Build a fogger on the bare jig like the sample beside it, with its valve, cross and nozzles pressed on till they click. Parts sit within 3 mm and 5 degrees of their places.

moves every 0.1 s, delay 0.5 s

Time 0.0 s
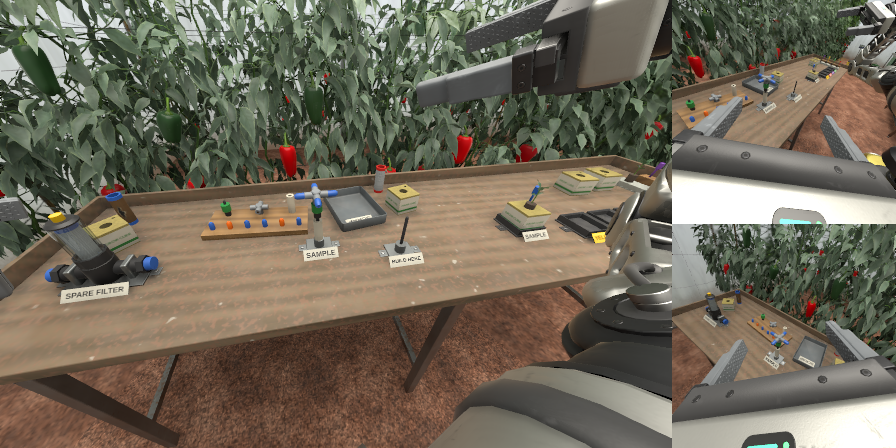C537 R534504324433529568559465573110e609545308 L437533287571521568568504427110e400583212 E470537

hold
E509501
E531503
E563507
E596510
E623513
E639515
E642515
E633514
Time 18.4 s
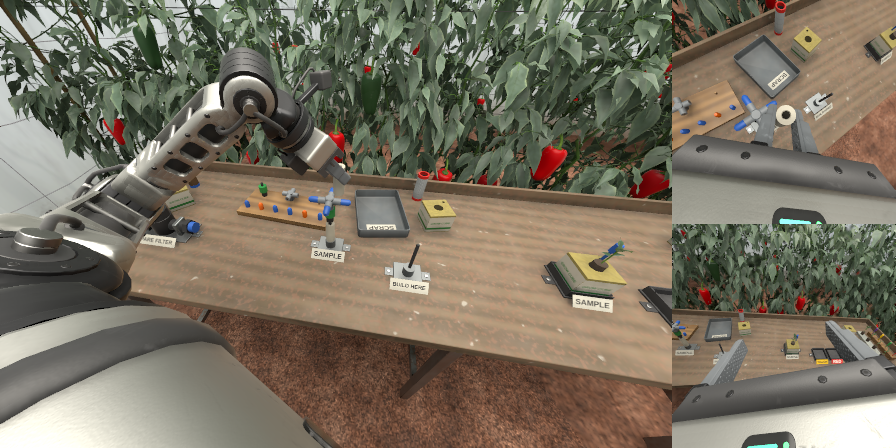C543 R602502250529529591592465482110e623543176 L514563341552578535555501416022e426561322 E532544

L525524491500504500500
L515516495
L507508498500501500500
L502503500
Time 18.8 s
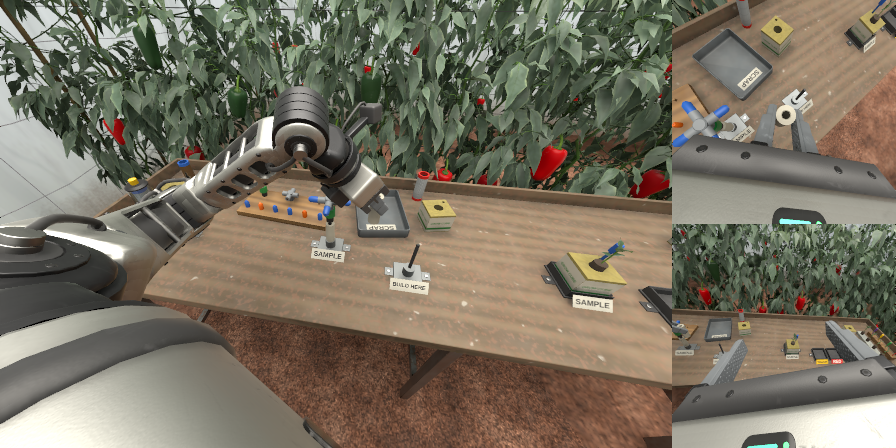C543 R602502250529529591592465482110e623543176 L529572331554578531548501412022e441570324 E532544

hold
hold
hold
hold
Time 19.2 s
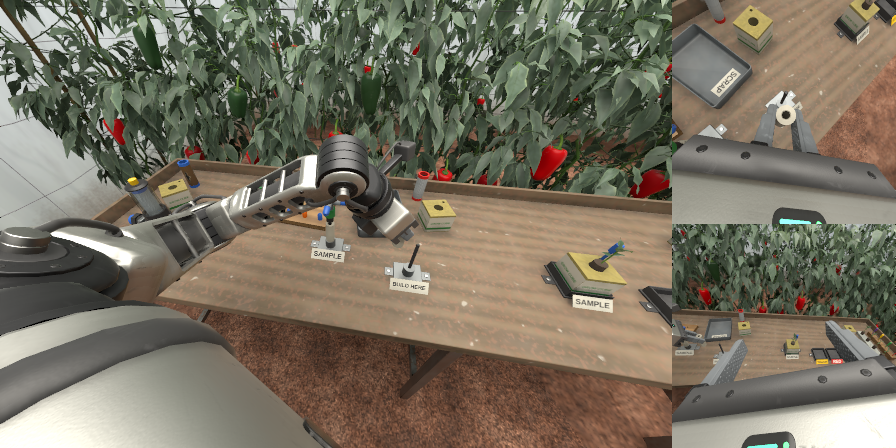C543 R602502250529529591592465482110e623543176 L539581328556578528544501410022e446574323 E532544

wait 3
L511502505
L521503509
L528504512
L528505513501500499500
L519508508
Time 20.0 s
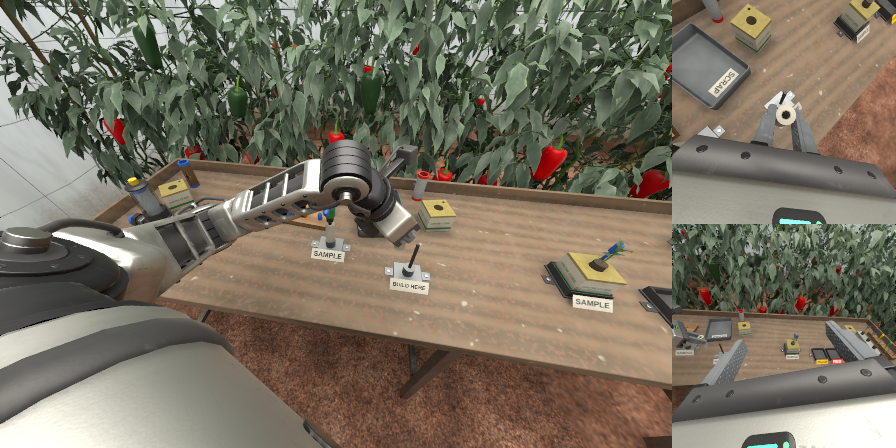C543 R602502250529529591592465482110e623543176 L539581328556578528544500410022e446574323 E532544

L508510504
L502509501
L500507500
L500506500
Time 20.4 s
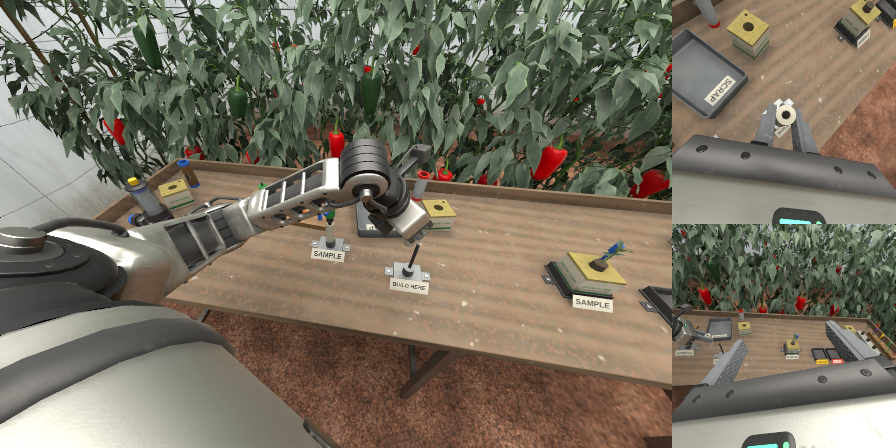C543 R602502250529529591592465482110e622543176 L548583332556578528544500410022e455575324 E532544

L500507500
L500510500
L500514500
L500522500
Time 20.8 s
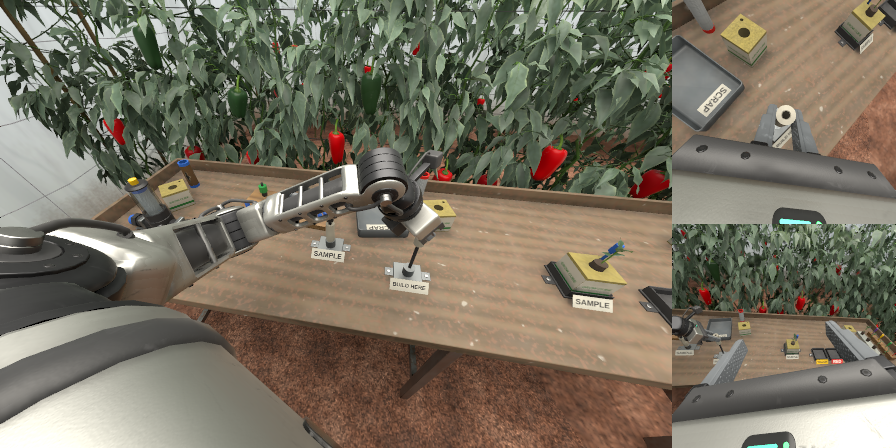C543 R602502250529529591592465482110e623543176 L552586334557577528544501410022e456576323 E532544

L499529500
L499531500
L500530500
L500523500
